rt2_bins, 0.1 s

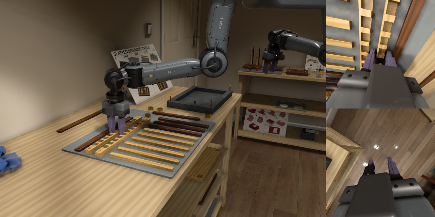R 408 -378 144, 29 -20 -94, -10 -98 18, 40. L 192 591 23, -1 0 -100, 76 64 -1, 33. Base. Camera -812 862 469, 86 -40 -32, -42 -91 0

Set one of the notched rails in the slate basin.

0 128 128 128 128 128 128 146 128 128 128 128 127 128 254 128 128 128
